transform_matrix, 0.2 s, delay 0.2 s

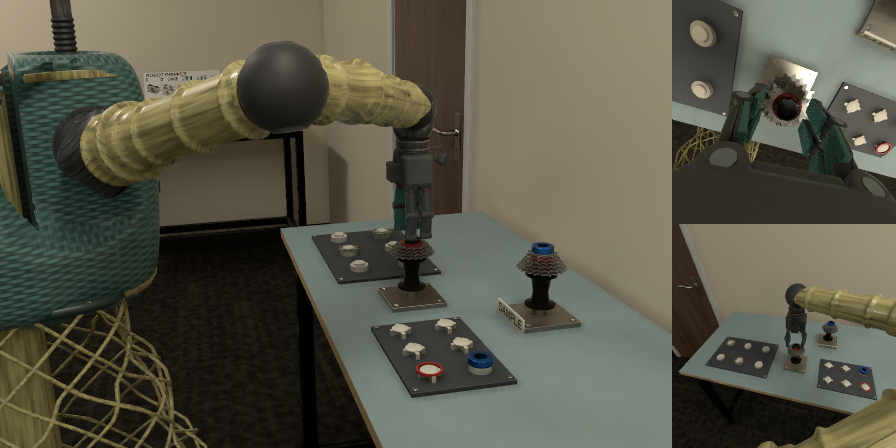R 611 -395 152, 0 1 -100, -19 -98 -1, 54. Base. Camera -95 -1577 564, 40 87 -28, 91 -42 -3
matrix: 0.981 -0.193 0.001 0.611 -0.193 -0.981 0.008 -0.395 -0.001 -0.008 -1.000 0.152; gripper: 0.054
base: 0.000 0.000 0.000

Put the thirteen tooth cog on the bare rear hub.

matrix: 1.000 -0.007 -0.001 0.640 -0.007 -1.000 0.007 -0.310 -0.001 -0.007 -1.000 0.164; gripper: 0.062
